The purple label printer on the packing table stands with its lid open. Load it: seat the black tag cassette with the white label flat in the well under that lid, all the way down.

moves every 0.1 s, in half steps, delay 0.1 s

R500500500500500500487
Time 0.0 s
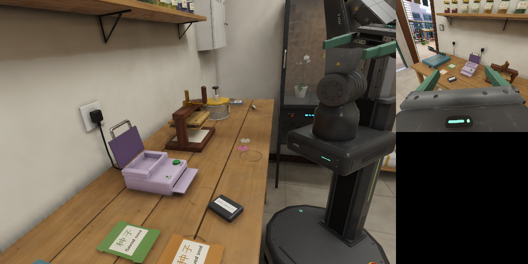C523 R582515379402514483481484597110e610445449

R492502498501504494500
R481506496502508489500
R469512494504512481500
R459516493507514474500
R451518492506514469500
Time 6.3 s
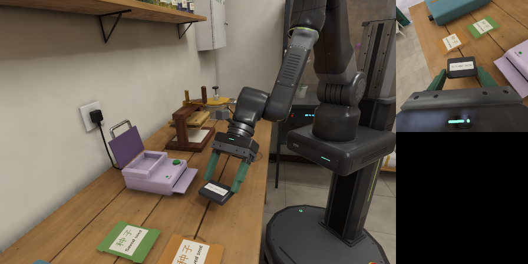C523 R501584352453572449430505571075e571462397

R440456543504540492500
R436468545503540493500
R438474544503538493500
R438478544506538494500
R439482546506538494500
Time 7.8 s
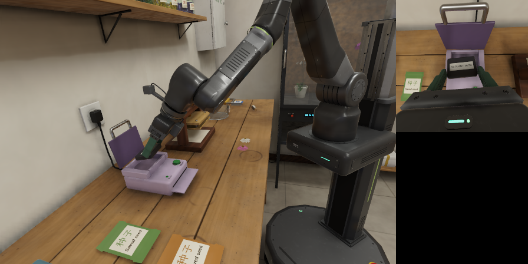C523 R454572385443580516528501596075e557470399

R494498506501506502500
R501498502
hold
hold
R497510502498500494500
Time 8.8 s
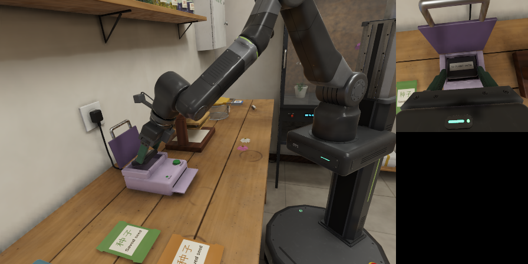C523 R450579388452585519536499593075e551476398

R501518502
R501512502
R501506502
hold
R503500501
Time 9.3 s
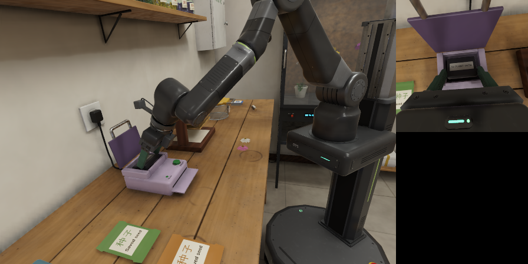C523 R450583388452586519536500593075e549478397

hold
R503500501501500497517
hold
hold
hold
hold
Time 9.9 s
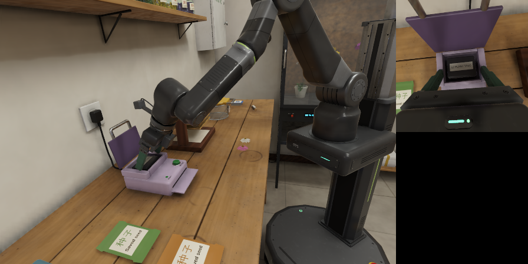C523 R450583388453586519536500593092e549478397

hold
R503496501
R503482501
R504464499501500504500
R509446496503498512500
R514438496507498522500
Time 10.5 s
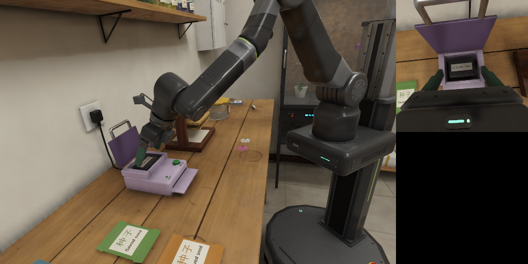C523 R450578388451585519536500593092e551477398

R518438495512500528500
R523446494511500531500
R524452493510498529500
R528458491509498525500
R527464489508498519500
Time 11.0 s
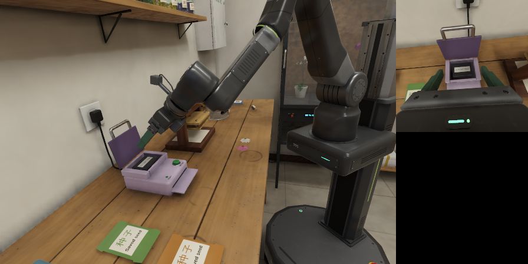C523 R456563386431568526535500594092e560468400

R523470492506498516500
R515482497
hold
hold
hold
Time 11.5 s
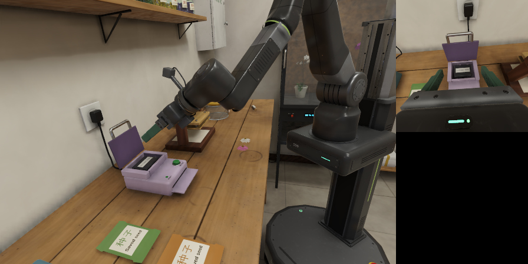C523 R460559385425561528534499594092e565465400

hold
hold
hold
hold
hold
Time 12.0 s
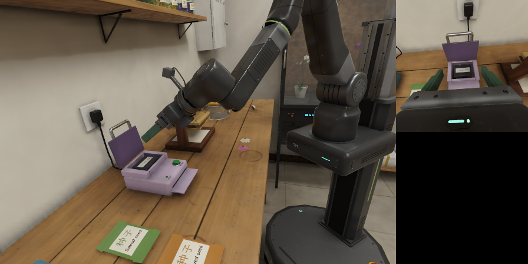C523 R459559385425561528534499594092e565465400

hold
hold
hold
hold
hold
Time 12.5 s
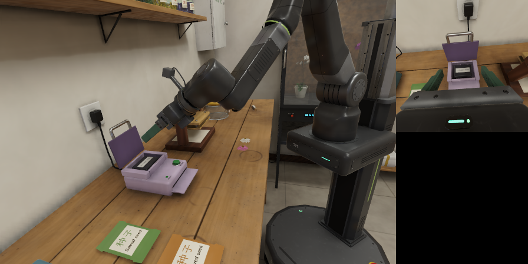C523 R459559385425561528534499594092e565465400

done
